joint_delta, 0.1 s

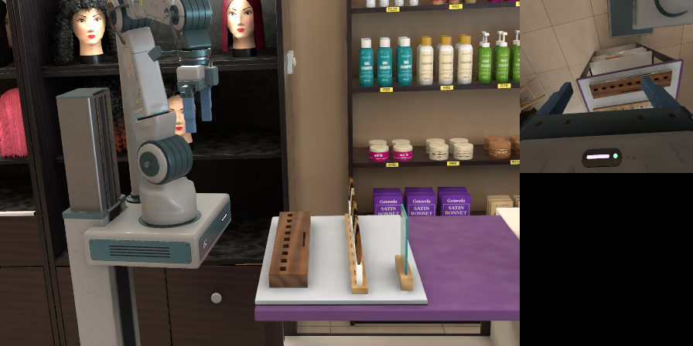R joints 23 -14 -25 109 -6 83 -47, 236 -253 347, 0 0 -100, 0 100 0, 110. Torso joints 545. Base. Camera 659 -1633 632, -20 94 -27, 98 20 -5

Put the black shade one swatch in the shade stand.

R491493509529518461513500 B500500500
